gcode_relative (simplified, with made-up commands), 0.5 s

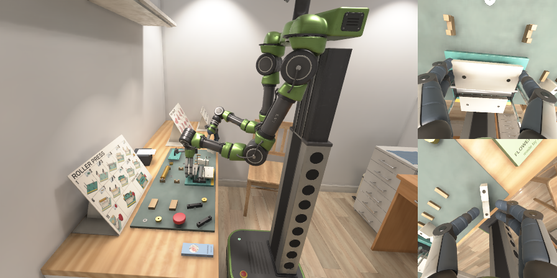R 389 -352 929, 1 -1 -100, -68 -73 0, 28, tips 0 -23 145, 12 22 146, -12 22 146. L 505 -9 915, -1 0 -100, 0 -100 0, 111, tips 0 64 146, 12 -64 147, -12 -64 147. Base. Camera 378 1008 1510, 2 -93 -37, -100 -4 3

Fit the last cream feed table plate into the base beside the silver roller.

T1 G91 G1 X0.0 Y0.0 Z0.0 A0.0 B0.0 C0.0 S28.0
T2 G91 G1 X-0.1 Y0.5 Z-7.7 A0.0 B0.0 C0.0 S96.5
